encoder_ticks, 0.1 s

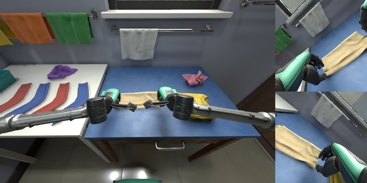R joints 77 55 -86 130 17 -75 84, 508 -119 814, 26 1 -97, 97 0 26, 21, tips 15 29 124, 21 65 125, 4 65 125, -13 66 121, -27 68 110. L joints 75 52 -84 131 16 -80 84, 497 103 813, 25 0 -97, -97 0 -25, 21, tips 15 -29 125, 21 -65 126, 4 -65 126, -13 -65 122, -28 -67 109. Torso joints 174. Base. Head 0 33. Camera 182 0 1218, 70 0 -71, 0 -100 0
2929,2677,1071,3527,2242,1189,3000,21,15,29,124,21,65,125,4,65,125,-13,66,121,-27,68,110,2900,2641,1090,3537,2225,1138,3000,21,15,-29,125,21,-65,126,4,-65,126,-13,-65,122,-28,-67,109,174,0,0,2048,2047,2424

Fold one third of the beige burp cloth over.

2962,2654,1085,3466,2366,1223,2957,31,15,24,124,21,70,125,4,70,125,-13,71,121,-27,72,110,2915,2627,1120,3489,2337,1169,2962,30,15,-24,125,21,-69,126,4,-70,126,-13,-70,122,-28,-72,109,175,0,0,2048,2047,2424
